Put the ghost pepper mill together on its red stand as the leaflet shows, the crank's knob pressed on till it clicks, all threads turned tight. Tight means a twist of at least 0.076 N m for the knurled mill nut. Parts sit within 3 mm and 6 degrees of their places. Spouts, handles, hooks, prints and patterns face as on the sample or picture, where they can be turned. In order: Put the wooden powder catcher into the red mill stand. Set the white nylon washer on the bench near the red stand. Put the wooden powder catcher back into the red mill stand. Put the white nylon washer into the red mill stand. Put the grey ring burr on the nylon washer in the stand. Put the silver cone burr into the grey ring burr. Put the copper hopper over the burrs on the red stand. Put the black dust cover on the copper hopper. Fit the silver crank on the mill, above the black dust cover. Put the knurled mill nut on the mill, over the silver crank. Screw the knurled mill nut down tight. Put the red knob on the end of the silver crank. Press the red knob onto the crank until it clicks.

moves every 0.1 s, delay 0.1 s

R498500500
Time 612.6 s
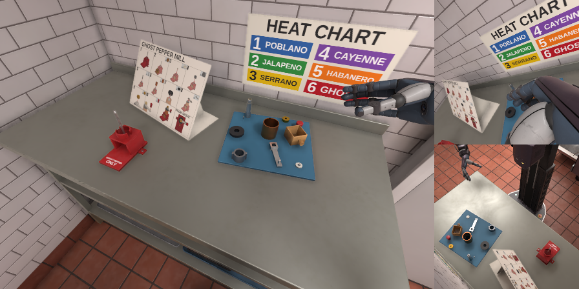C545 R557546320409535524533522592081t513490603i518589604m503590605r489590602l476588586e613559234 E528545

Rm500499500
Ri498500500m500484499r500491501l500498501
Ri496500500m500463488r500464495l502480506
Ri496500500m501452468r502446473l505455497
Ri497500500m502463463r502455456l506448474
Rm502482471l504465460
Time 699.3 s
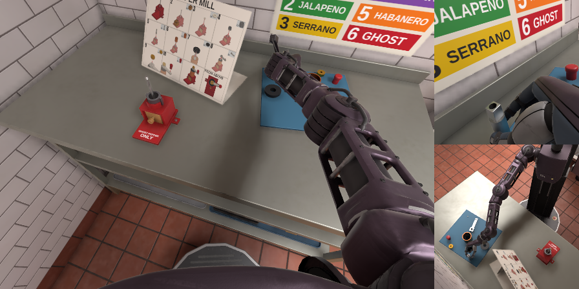C557 R561614414485559579598500519007t513526605i513554606m505537562r492534556l483533550e556575310 E498557

Rt501507497i501492497m500500499r500500498l500500499
Rt501511495i502488495m500500497r500500497l500500498
Rt501512496i502489496
R499497499m500500497r500500497l500500498
R499494499t501512497m500500497l500500498
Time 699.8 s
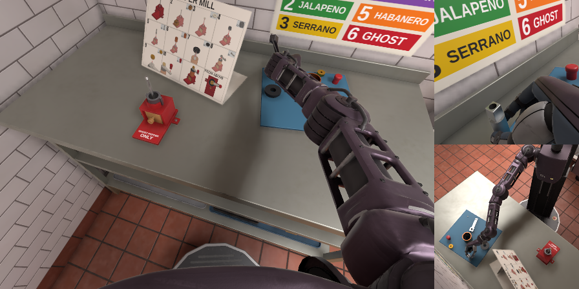C557 R561614414485559579598500519005t513526604i513552605m505537560r492534554l482533548e556575310 E498557

R499489499r500500498
R498484497t502512497m500500497r500500498l501500498
R495478493500498500500
R492472488500495499500m500500498r500500498l500501498e530490494
R486468480501491498500m500500498r500500498l500500498e538489490
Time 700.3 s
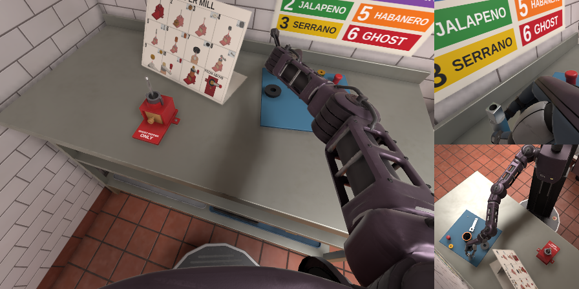C557 R560607413484559579598500520005t512527605i513552605m505537556r492533550l483533546e565572308 E498557

R480466473501487498500e541489486
R473466468500483498500m500501498r500501498l500501498
R469466465500481498500
R466469465501481498500
R462470467501480498500
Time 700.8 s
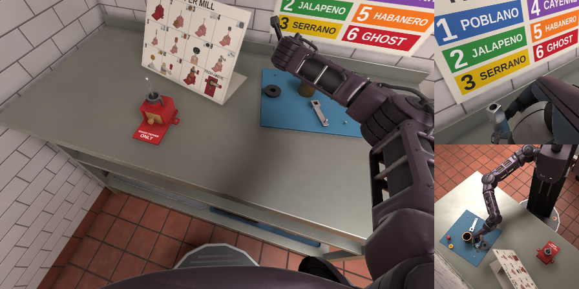C557 R549592400468559574591497542005t512527605i513552605m506538553r492534548l482534543e580568302 E498557

R459473469501480498500t503512497r499501499e514488493
R457474471501480499500e510486496
R455477473501480500500e505488499
R453479474500480500500
R450481476500480500500
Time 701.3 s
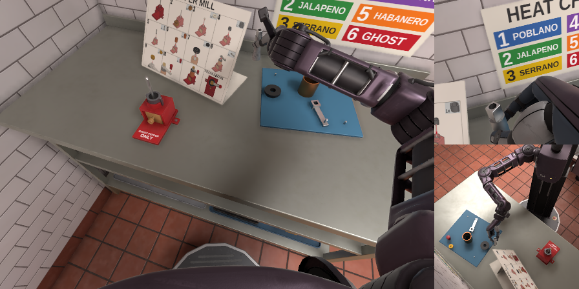C557 R528578384446559560571493570005t513527605i513552605m506538553r491535547l482535543e587562299 E498557

R448483479500481500500
R447485482500481500500e484492512
R446487483500481500500e482490513
R446491485499481500500e478492514
R444494487499482501500e475496514
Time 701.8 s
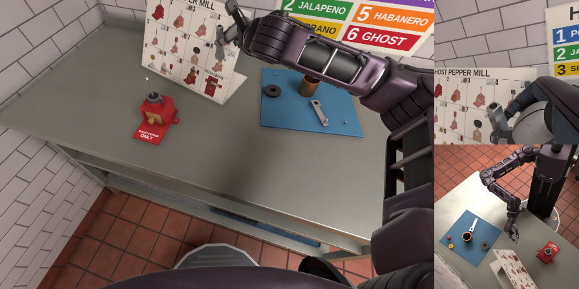C557 R501570373429559538543493590005t513527605i513552605m506538553r491535547l482535543e581558304 E498557

R444496488498482501500e472495514
R444499488498482501500e468497514
R445502487498482501500e469497512
R448505486498484500500
R456505487498487500500
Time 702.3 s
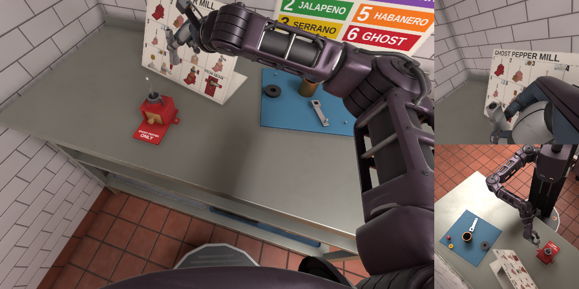C557 R472569366420559511512497599005t513527605i513552605m506538553r491535547l482535543e565556312 E498557

R465506488498490500500
R478505490499494500500
R487503493
R495500496500499500500
R498499498
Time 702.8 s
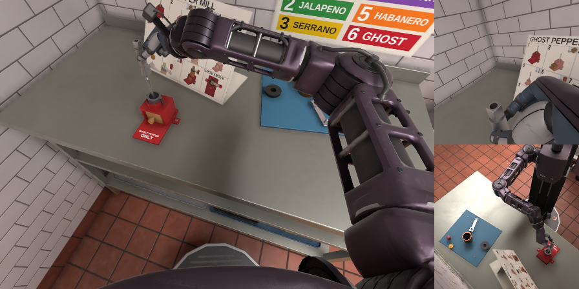C557 R456572361419559497496500600005t513527605i513552605m506538553r491535547l482535543e555557314 E498557

hold
hold
R500501499
R500503498500500499500
R499504498500500498500
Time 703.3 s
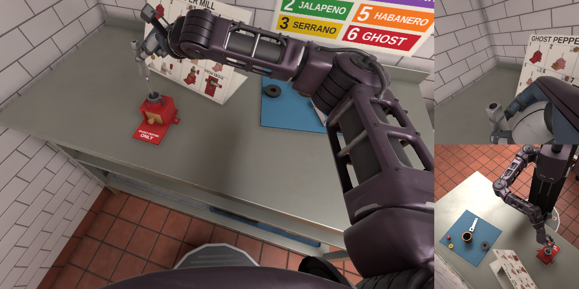C557 R456572361419559497496500600005t513527605i513552605m506538553r491535547l482535543e554557314 E498557

R499504498
R499504498500500499500
R499505498
R499505499
R499503499
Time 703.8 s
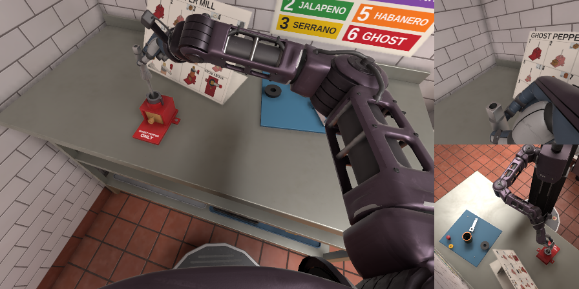C557 R456575360421561497496500600005t513527605i513552605m506538553r491535547l482535543e554558314 E498557

R499501499
hold
Rt501512496r500501500
hold
hold
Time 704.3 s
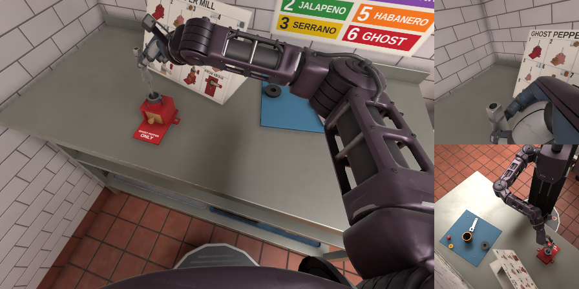C557 R456576360421561496496500600005t513527605i513552605m506538553r491535547l482535543e554559314 E498557

R500505499
R500513499
R500525499e501512498
R499532499501499499500
R499531499
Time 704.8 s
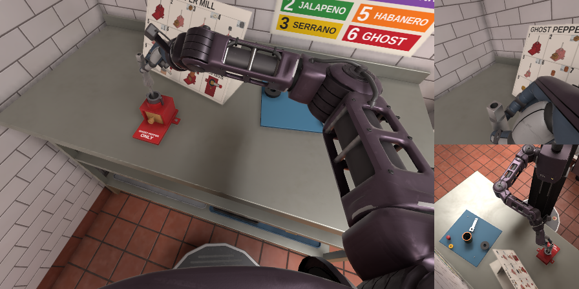C557 R456582360421561496496500600005t513527605i513552605m506538553r491536547l482535543e554562314 E498557

R499526499
R499519499
R499513499
R500511499
R500510499
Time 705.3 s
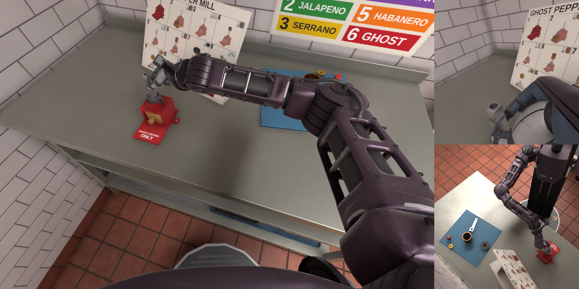C557 R456595360421561496495499600005t513527605i513552605m506538553r491536547l482535543e554570312 E498557

R499508499
R499504499
hold
hold
R499500499t500506499i500494499
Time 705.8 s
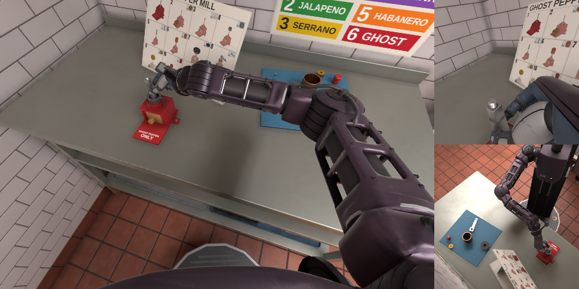C557 R456598360421561496495499600006t513527605i513552605m506538553r491536547l482535543e553572312 E498557

Rt500499500i500499500
R501499499t500498500i500502500
R502498499t500496500i500504500
R505495499t500490499i500511499m500500502r500500501l500500501
R509491500500501500500t500478499i500522499m500499505r500497503l501498502
R517487501500502500500t500476500i500524500m500500505r500498505l500498504e517490499
R524485502500504500500i500517500m500500505r500499503l500499503e521489498
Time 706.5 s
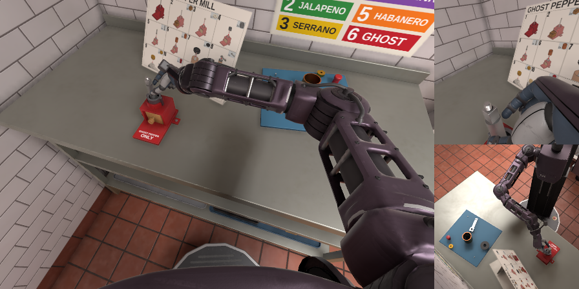C557 R458596360421561497495500600021t513517605i513563605m506538555r491535548l482534544e556571312 E498557

R533484504500507500500m500500504r500500502l500500502e527491495
R540484506500511501500m500499504r500500502l500501503e529496492
R547486507500514501500e533499488
R552490507501516501500e534501485
R555493507501517501500r500500502e534501483
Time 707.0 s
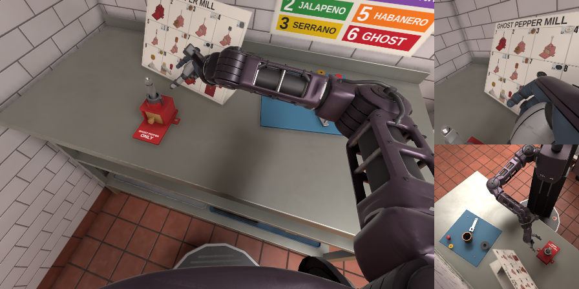C557 R477589364421560509511500599047t513498605i513580605m506537562r491534553l482534548e570568308 E498557

R555496506500518501500e532501482
R554498506500518500500r500500502e530501481
R554501506500518500500e526502481
R554503506500518500500l501499500e524501481
R555504506500518499500e524500480
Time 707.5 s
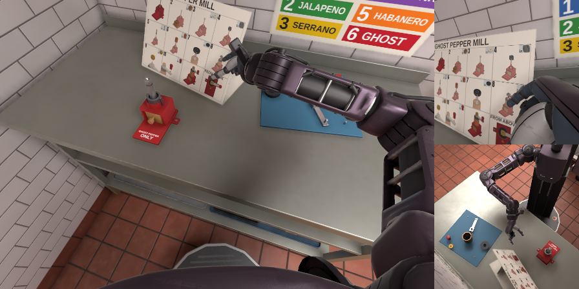C557 R506587368427559534542500591047t513498605i513580605m506537562r491534555l482534549e586569298 E498557

R555506506500517499500e521500481
R554507506500517499500l500500501e519501481
R554508506499517499500l500500501e517499482
R553509507499517499500e515497484
R553510507499516499500
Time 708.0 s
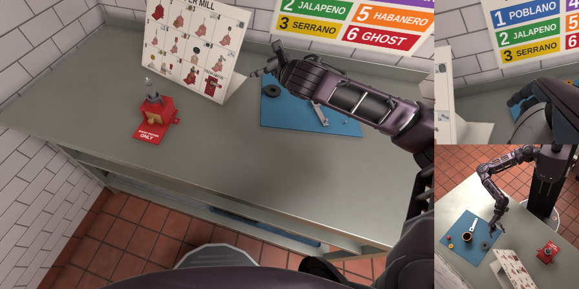C557 R536590372442560554568500573047t513498605i513580605m506537562r492534555l482533550e597569288 E498557

R554511507498516498500
R553512507498515498500
R552513507498514498500
R550512508497513498500e506497493
R546512508497512499500e503497497
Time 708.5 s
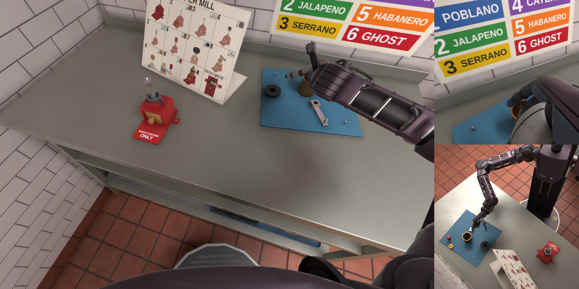C557 R565597377460564566585500552047t513498605i513580605m506537562r492534555l482533550e602568282 E498557

R537510507498510499500e502499497
R527508505498507499500
R517505503499504499500
R510503502
hold
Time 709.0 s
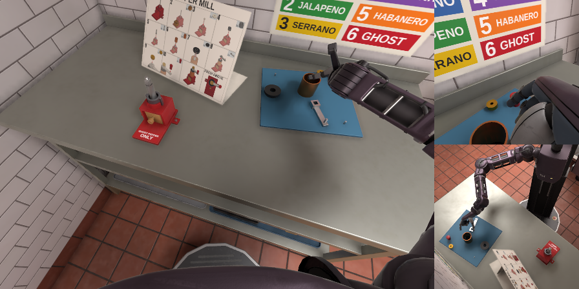C557 R583602380471567569592500539047t513498605i513580605m505537562r492534555l482533550e603568280 E498557

hold
hold
R497502502t499502500i500496500
R495507506t499507501i500491501m500500499r500500498l500500499
R493513510t500502500i500497500m500500501r500501500l500499500
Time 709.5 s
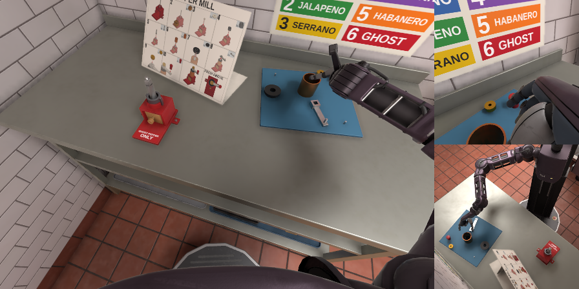C557 R584604382471567569592500539044t513500605i513576605m506537562r492534555l482533550e602569282 E498557

R492518513t500499500i500503500r500500501
R493519512t500497499r500500501l500500501
R494516508
R496511504
R498506501
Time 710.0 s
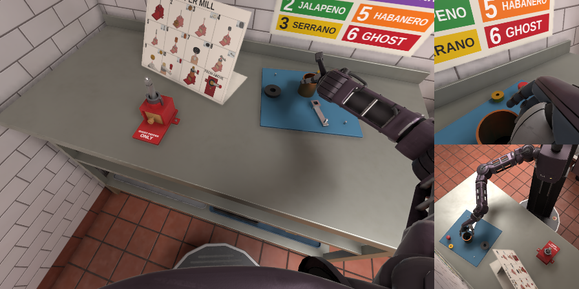C557 R581612387472567569592500538046t512500605i513579606m505537563r492534556l482533550e597573286 E498557

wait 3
Rt500505500i500496500
hold
Rt500505500i500496500
Rt500505500i500496500
Rt500504500i500496500
Rt500504500i500496500
Rt500501500i500499500
Rt500505500i500494500m500500499r500500499l501500499
Rt501510500i501490500m500500497r500500497l501500498
Rt501512500i501488500
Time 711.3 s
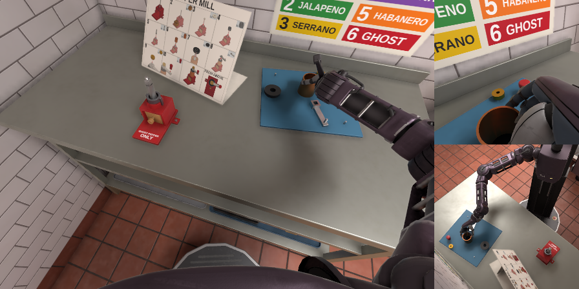C557 R581613387471567569592500538036t512506604i513573605m505537562r492534555l482533550e597574286 E498557

R499498499t501513499i501487499m500500497l501500498
R499496499m500500497r500500498l501500498
R499492499r500500498
R499487499t501513499m500500497r500500498l500500498
R494481498500499500500e504489500
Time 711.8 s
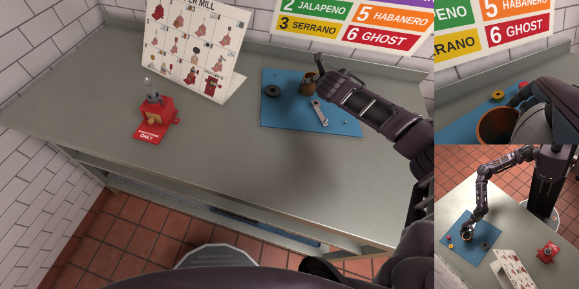C557 R581611387472567569592500538035t512507604i513572605m506537558r492534552l483533547e597574286 E498557

R486477497499497501500m500500497r500500498l500500498
R477474495499493501500
R467473493499488502500
R458474490498485502500m500501498r500501498l500501498
R452474488498483503500
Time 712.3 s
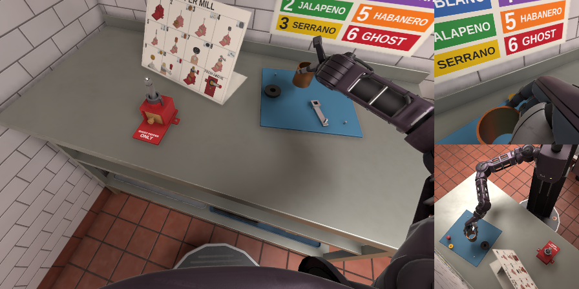C557 R570599385462567563587503549035t513507604i513572605m506537555r492533550l482533545e599568286 E498557

R450476487499482502500e500488504
R449478486499482502500
R448479486499482502500
R447480486499483501500r500501499l500501499
R447480486499484500500
